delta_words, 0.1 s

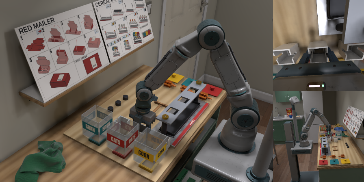R 55 895 1060, 0 100 0, 84 1 -55, 56. Base. Camera 967, 2 54 84, 100 -4 0

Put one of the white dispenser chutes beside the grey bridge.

R up 42 tipaway 0 close 10 B500500500
